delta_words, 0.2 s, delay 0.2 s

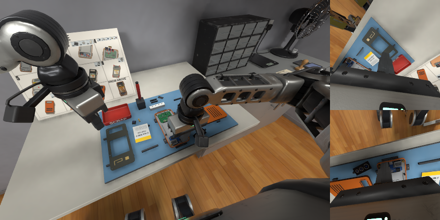R 67 376 213, 0 100 1, -92 0 -40, 0. L -182 266 191, 0 100 0, -81 0 59, 0. Base. Head -15 47. Camera 405, 0 74 68, 100 0 0

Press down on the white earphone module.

R right 1 down 2 tipaway 0 open 1 L up 1 away 1 B500500500 E499500
